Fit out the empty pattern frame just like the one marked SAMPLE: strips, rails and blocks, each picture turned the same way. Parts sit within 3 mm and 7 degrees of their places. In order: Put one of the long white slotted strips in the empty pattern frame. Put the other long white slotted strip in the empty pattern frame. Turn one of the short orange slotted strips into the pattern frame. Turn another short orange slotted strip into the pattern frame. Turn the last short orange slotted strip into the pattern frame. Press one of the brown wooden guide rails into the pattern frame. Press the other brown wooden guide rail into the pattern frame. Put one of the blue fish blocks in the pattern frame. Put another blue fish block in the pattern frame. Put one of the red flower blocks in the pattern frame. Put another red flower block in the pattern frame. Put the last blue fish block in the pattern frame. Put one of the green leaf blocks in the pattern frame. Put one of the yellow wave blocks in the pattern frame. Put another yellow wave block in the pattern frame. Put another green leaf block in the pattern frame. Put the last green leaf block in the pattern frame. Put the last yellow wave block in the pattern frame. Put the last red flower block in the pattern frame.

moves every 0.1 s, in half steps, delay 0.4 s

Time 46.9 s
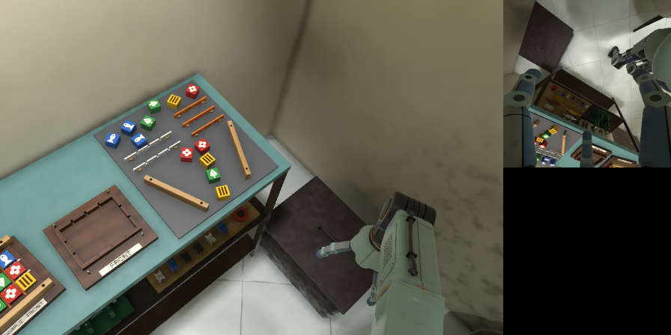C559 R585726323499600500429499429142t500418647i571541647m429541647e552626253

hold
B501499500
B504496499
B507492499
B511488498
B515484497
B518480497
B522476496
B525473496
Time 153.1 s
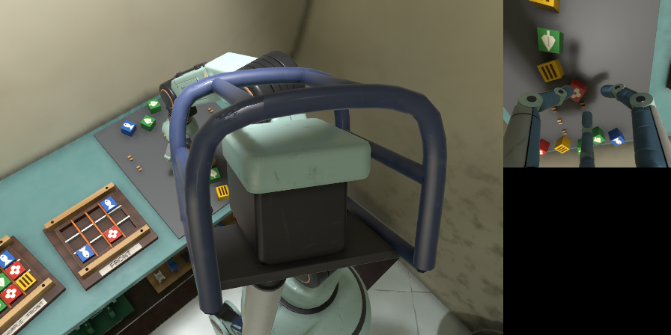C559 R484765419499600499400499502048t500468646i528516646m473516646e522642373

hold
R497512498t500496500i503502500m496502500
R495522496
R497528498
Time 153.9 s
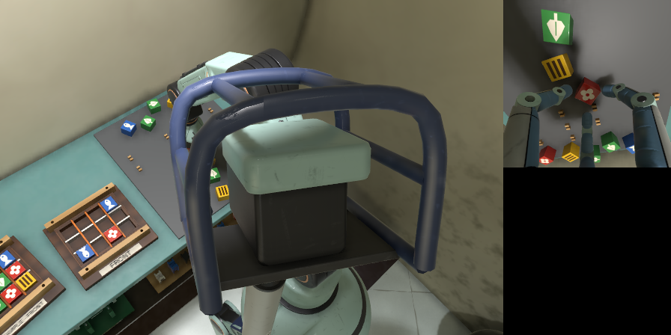C559 R485773421500600499400500503054t500465646i530517646m470517646e520645377

R500502500
hold
hold
Rt500511500i490494500m509495500
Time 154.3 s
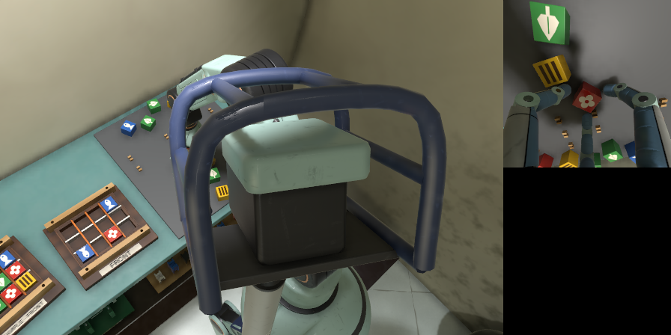C559 R485777421500600499400500503056t500464646i531518646m469518646e519647378

hold
Rt500511500i490494500m510495500
Rt500502499i497498499m503498499
Rt500504498i494497497m506497497
Rt500507497i490495495m510494496
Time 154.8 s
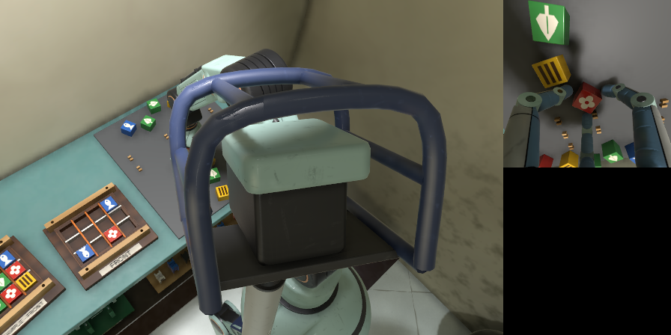C559 R485777421500600499400500503038t500474646i524513647m476514646e519647378

R500498500m510495496
R500496500
R500484500
R500464500
R496446495500502500500
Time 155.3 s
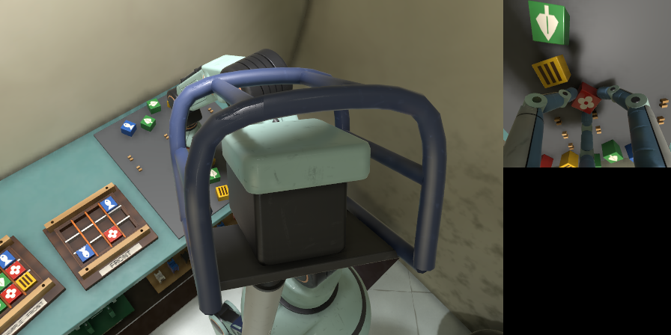C559 R485777421500600499400500503035t500476646i522512646m477513646e519647378

R491436488500506500500
R475444466500514500500
R453466439500528500500
R437484417500536500500
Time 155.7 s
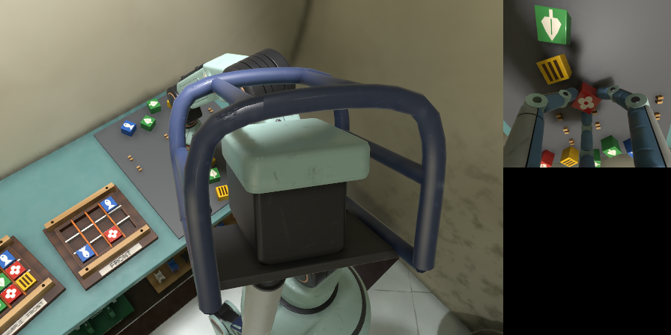C559 R485771421500600500400500503035t500476646i522512646m477513646e521643375

R431494410500538500500
R430500407499540502500
R430500407499540502500
R429500406497542500500
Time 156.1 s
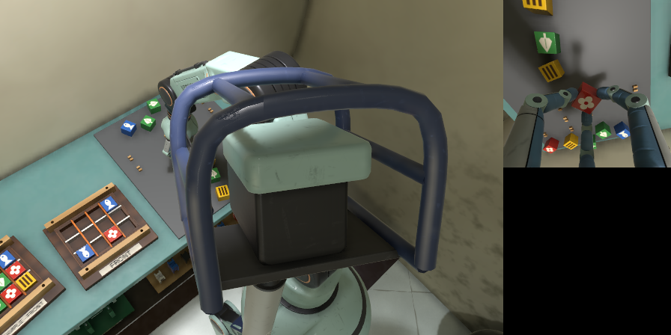C559 R476761409500600500402500522035t500476646i522512646m477513646e521638366

R429500406497542500500
R431504410499540502500
R436510416499536502500
R449520431499530502500
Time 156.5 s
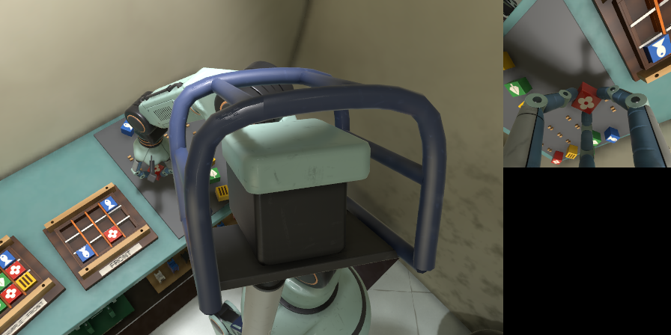C559 R460761389501600501414500550035t500476646i522512646m477513646e514638358

R468532456499518502500
R485530481499508502500
hold
R500504500
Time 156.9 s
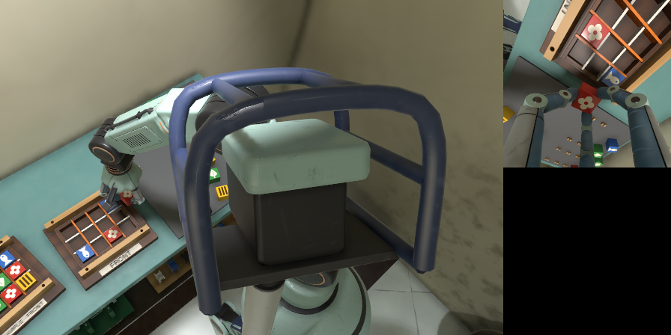C559 R447762373501600501429500570035t500476646i522512646m477513646e506641352

R502500501499500502500
hold
R500500500
R498502499
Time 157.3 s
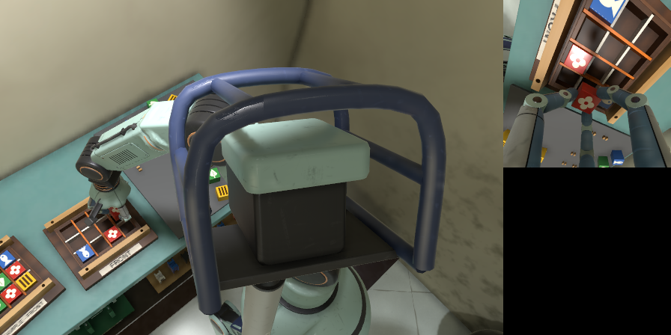C559 R444767369500600500433500574035t500476646i522512646m477513646e503643352

R495508496
R495510496501498498500i491497497m510497497
R498510499
R500510500
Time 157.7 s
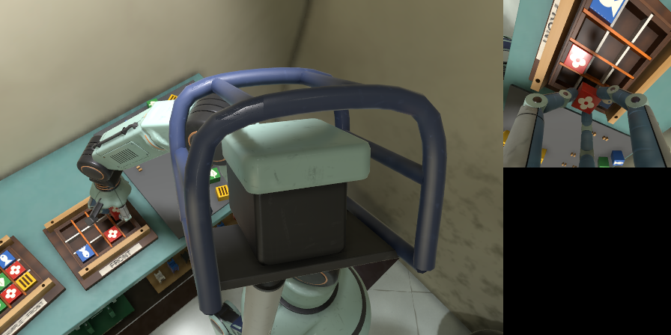C559 R444767369500600500433500574035t500476646i522512646m477513646e503643352

R500510500
R500510500
R500510500
R500508500
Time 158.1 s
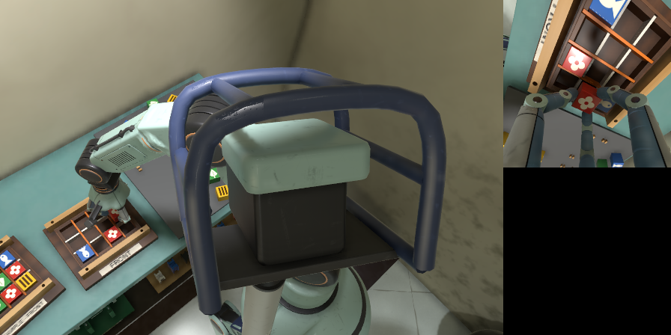C559 R444769369501600500432500574035t500476646i522513646m477514646e502645352

hold
hold
hold
R500504500t500502499i495498498m505498498
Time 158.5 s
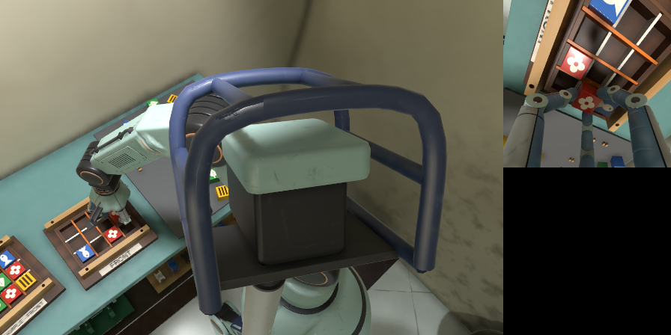C559 R444771369500600500433500574035t500476646i522513646m477514646e501646353

R500508500t500501500i499500500m501500500
R500508500t500498500i502501500m498501500
Rt500496500i503502500m497502500
Rt500496500i503502500m497502500
R500494500t500497500
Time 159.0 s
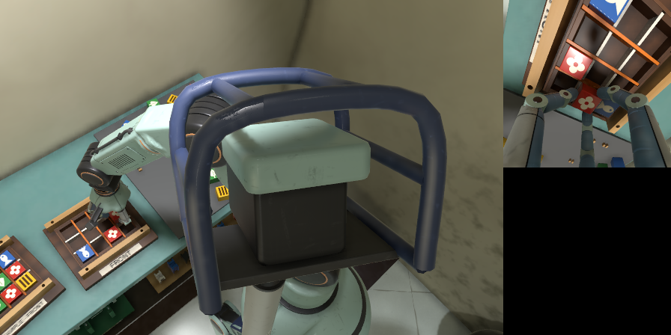C559 R444773369500600500433500574036t500476646i523513646m476514646e500646353

R502478501t500497500i502501500
R501462508t500497500
R498458539i501501500m499500500
R494464574500502500500
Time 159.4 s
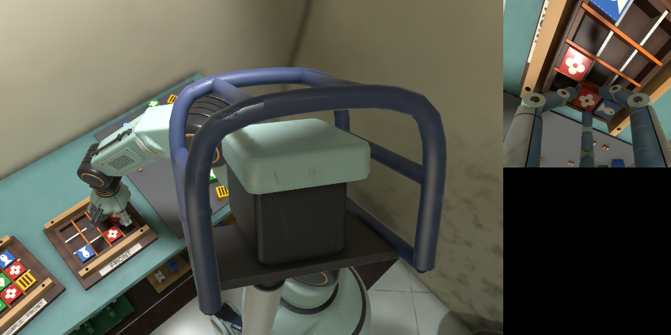C559 R444773369500600500433500574044t500472646i526515646m473516646e500646353

R493480598t500499500
R494494611500502500500
R492500617500504500500
R492500617
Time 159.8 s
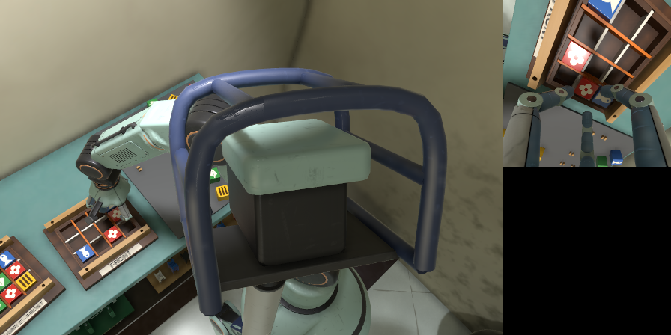C559 R443765374500600500433500574047t500469646i527516646m473516646e504644355

R493500618
R494500614503502500500
R494502614502504501500
R494502614502504501500
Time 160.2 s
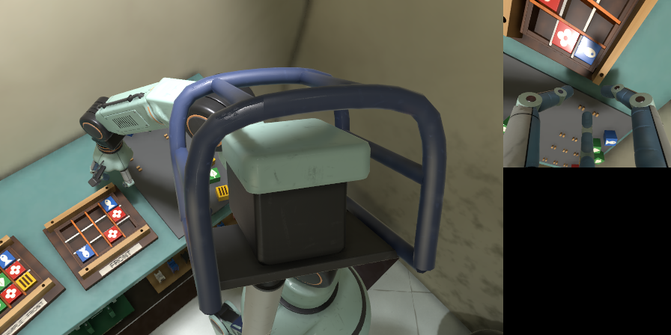C559 R442763399500600499435501576048t500468646i528516646m472516646e503651366

R493508608
R493516595502502501500
R497528560
R499534532
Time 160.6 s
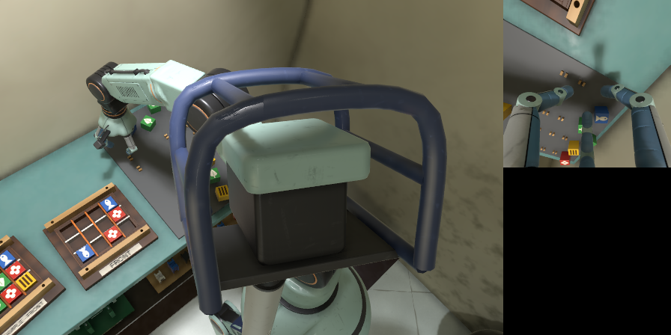C559 R441763424500600499436500577048t500468646i528516646m472516646e501662378

R497524510
hold
hold
hold
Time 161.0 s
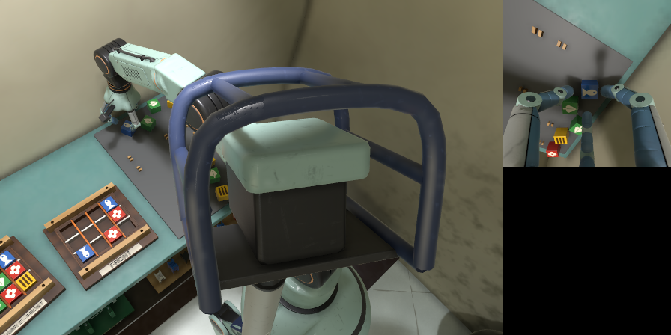C559 R440768441500600499437500578048t500468646i528516646m472516646e499674386

R501512498t500496500i503502500m497502500
R500522497
R498526499
R499526502
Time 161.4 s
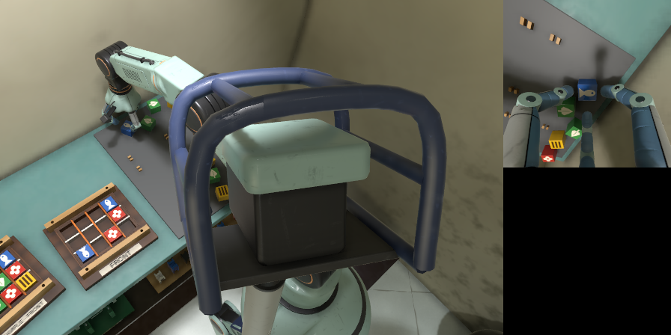C559 R440770442499600500437500578048t500468646i528516646m472516646e498674387

R500520500
R500512500
R500506500
hold
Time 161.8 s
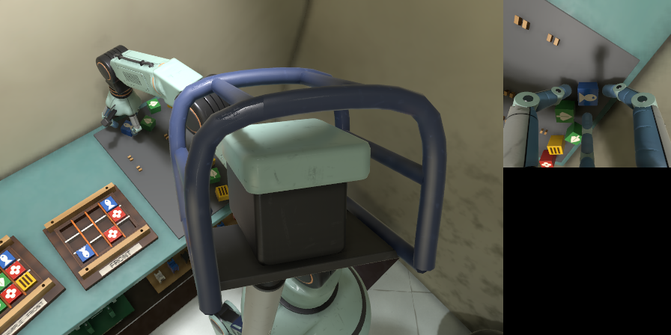C559 R440774442499600500437500578055t500464646i530518646m469518646e497677387

hold
hold
Rt500510500i490494500m510494500
hold
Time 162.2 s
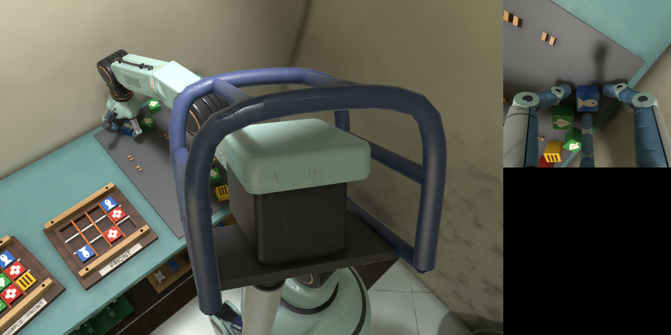C559 R440777442499600500437500578055t500464646i530518646m469518646e497678388

Rt500511500i491494500m509494500
Rt500501500i497498499m503498499
Rt500504498i494496497m505497497
Rt500507497i490493495m509495496
R500498500
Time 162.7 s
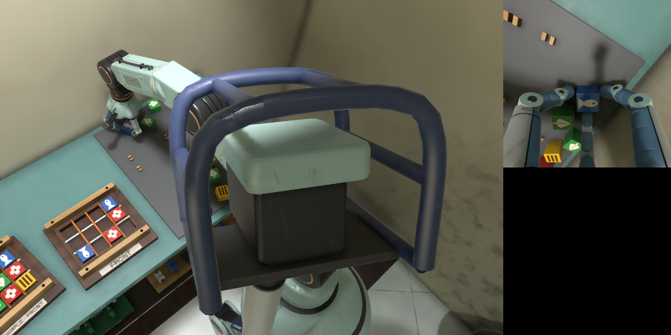C559 R440777442499600500437500578037t500473646i523514647m478513647e497677388

R500496500i491494496
R500482500m507496497
R500462500t500504499i495496498m503499499
R499442494500504500500
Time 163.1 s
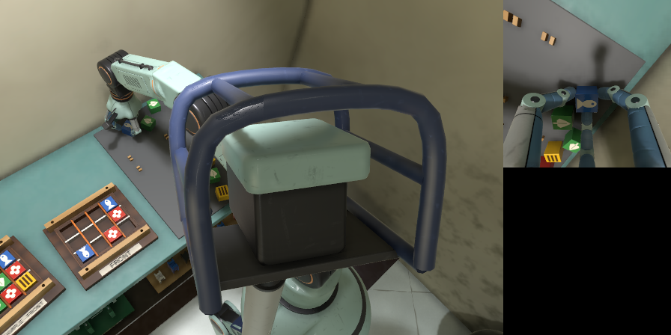C559 R440777442499600500437500578035t500473646i522513646m479512646e497677388

R498428486500510500500
R496438459498528499500t500505498
R492464424498552499500
R488484400500566500500m505497498
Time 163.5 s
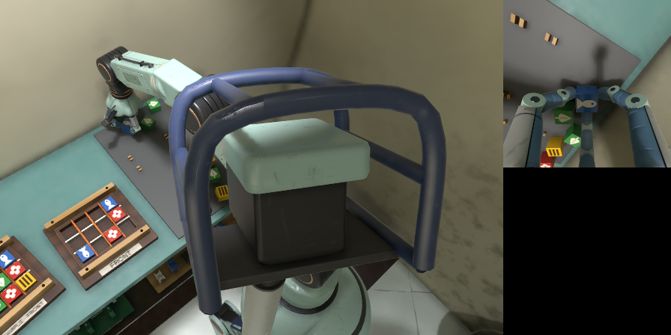C559 R440771442499600500437500578036t500473646i522513646m479512646e498673386

R488494393500572500500t500506498i493494497m506497498
R489498389497574500500t500507497i492494496m507496497
R488500393497572500500
R488498393498574499500
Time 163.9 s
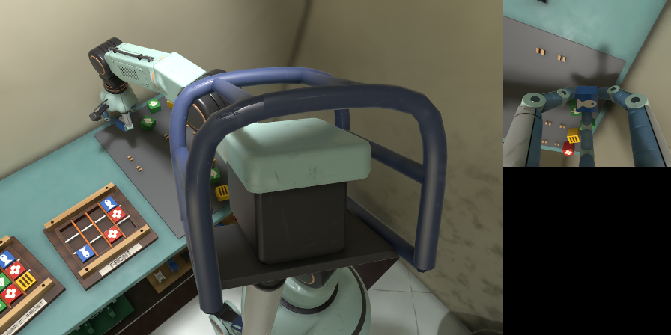C559 R438760430500600500461500592036t500473646i522513646m479512646e500662377

R488498390500574500500t500507498
R488500390499574502500
R488500390497576500500
R488500393497574500500
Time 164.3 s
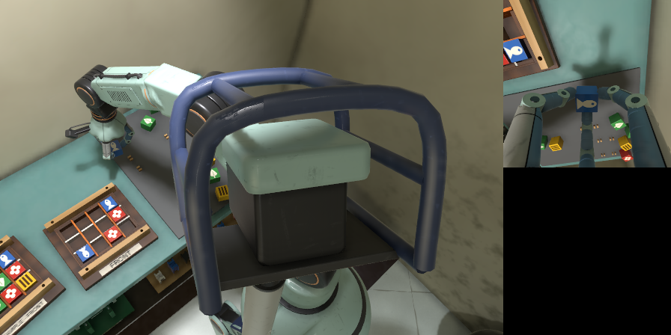C559 R436760406500600500516500599035t500473645i522513646m479512645e500653366

R488500390497576500500
R488502393499574502500
R489510399500570500500
R491524420498554499500
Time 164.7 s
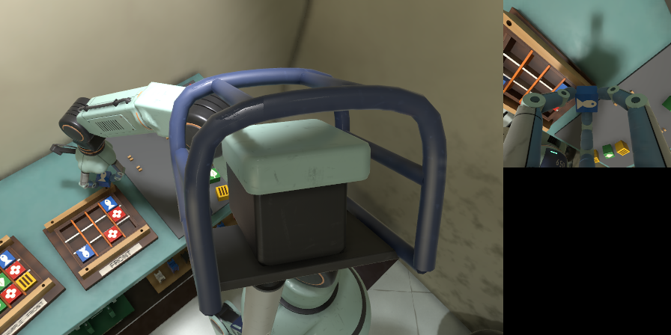C559 R432760379500600500571500570035t500473646i522513646m479512645e499648355

R494538452497532500500
R497536480497514500500
R501518496499506502500
Ri492493497
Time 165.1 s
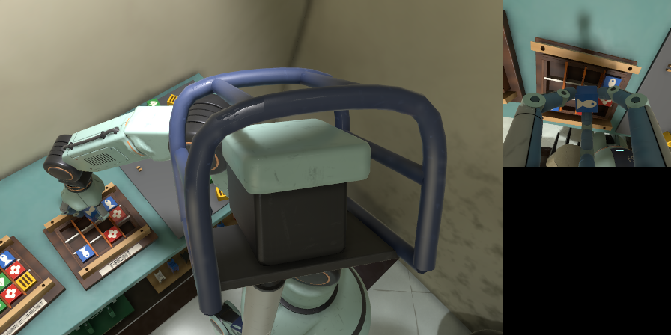C559 R430761360500600501595500531035t500473646i522513646m479512645e497647347

R500498500
hold
hold
R499504502
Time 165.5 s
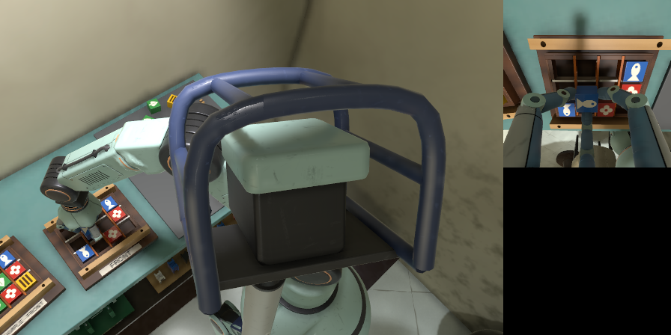C559 R429767356500600500598500520035t500473646i522513646m479512645e495649346

R496508502501500498500
R496510502
R498510499
R500510500
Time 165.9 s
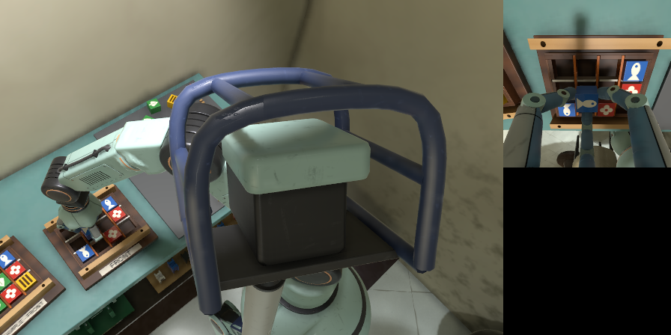C559 R429767356500600500598500520035t500473646i522513646m479512645e495649346

R500510500
R500510500
R501510498
Rt500508497i492493496m505496498
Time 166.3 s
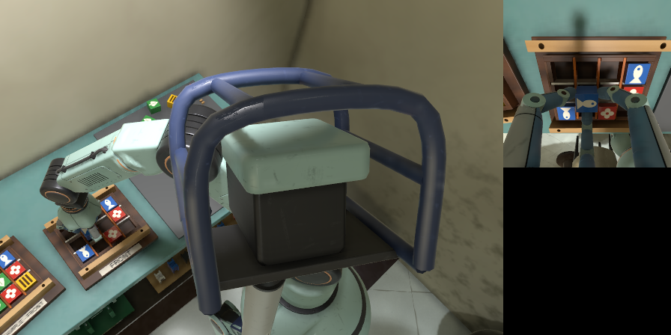C559 R429769356501600500598499520035t500473646i522513646m479512645e493650346

R500502500
hold
hold
R500506500t500506498i494494498m504497499
